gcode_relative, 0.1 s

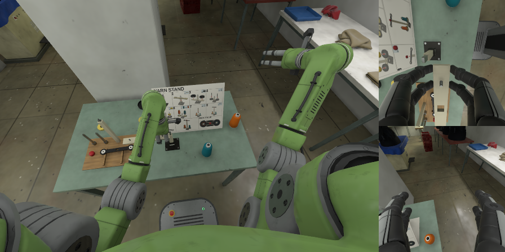R 622 -471 469, 83 -18 -53, -21 -98 0, 126, tips 18 -74 147, 18 74 147, -18 74 147, -18 -74 147. L 455 74 202, 1 0 -100, -100 1 -1, 27, tips 18 20 146, 18 -22 146, -18 -22 146, -18 21 146. Base. Camera 102 -10 841, 53 -6 -85, -12 -99 0

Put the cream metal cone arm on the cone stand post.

T2 G91 G1 X2.1 Y-22.5 Z1.0 A0.0 B0.0 C0.0 S11.4
